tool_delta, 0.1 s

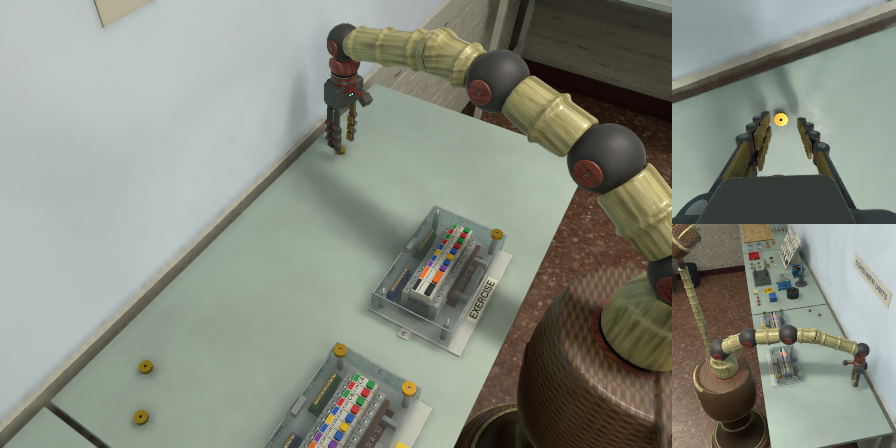R 21 925 1146, -1 100 0, 74 0 68, 44. Base. Camera 975, 0 74 67, 100 0 0

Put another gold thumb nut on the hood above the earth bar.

R500496514499500500470 B500500500
